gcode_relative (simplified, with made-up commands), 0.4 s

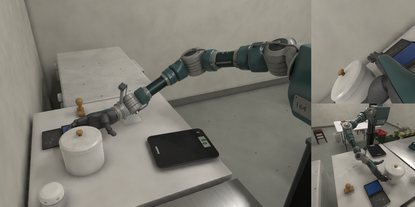R 681 -320 78, 45 88 -13, 89 -46 1, 96, tips 15 -32 111, 21 125 111, 4 125 113, -13 126 109, -29 119 91. Camera 722 382 581, -32 -80 -50, -93 37 0

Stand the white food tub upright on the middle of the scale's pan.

G91 G1 X18.7 Y27.7 Z-10.3
M100 (thumb) 0.0 4.1 2.3
M100 (index) 0.0 -1.3 1.3
M100 (middle) 0.0 -2.2 0.7
M100 (ring) 0.0 -1.4 1.3
